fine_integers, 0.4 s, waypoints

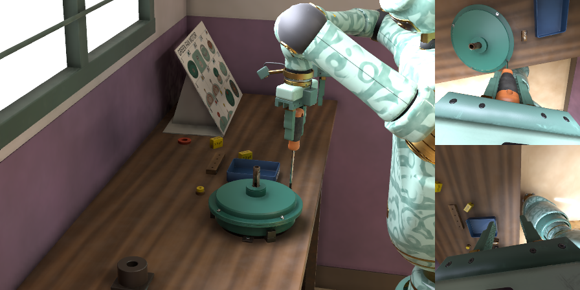R 380 -310 192, 0 0 -100, -99 -17 0, 52. L 388 -28 203, 2 1 -100, -43 -90 -2, 31. Base. Camera 243 1558 801, 19 -91 -37, -98 -21 1
38025,-31015,19167,-23994,20244,-4,5229,38768,-2774,20278,-30531,6840,-237,3147,0,0,0

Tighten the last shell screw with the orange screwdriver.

38094,-31030,19125,-23999,20246,9,5229,38653,-2733,19729,-27297,15290,-208,2263,-16,-7,-3
